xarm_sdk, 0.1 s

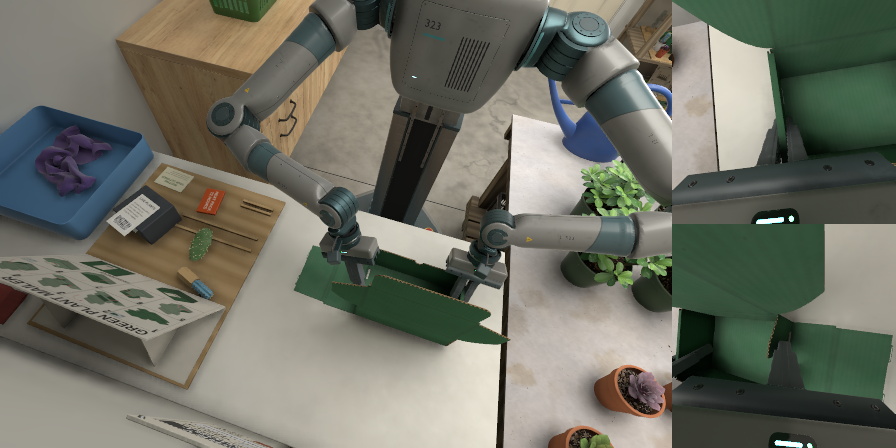R 592 -21 57, 21 37 -90, 0 -92 -38, 0. L 540 224 23, 41 1 -91, 2 -100 0, 10. Base. Camera 929 -10 875, -51 -14 -85, -35 94 5
right.set_servo_cartesian([592.2, -21.2, 56.7, -157.1, -11.1, -4.5])
right.set_gripper_position(0)
left.set_servo_cartesian([540.3, 223.9, 23.0, -179.9, -24.5, 1.1])
left.set_gripper_position(65)
base.move(0.0, 0.0, 0.0)

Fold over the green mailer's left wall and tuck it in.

right.set_servo_cartesian([567.2, -64.2, 62.0, -166.8, -7.9, -1.9])
right.set_gripper_position(3)
left.set_servo_cartesian([540.4, 223.7, 22.6, -179.8, -24.5, 0.9])
left.set_gripper_position(59)
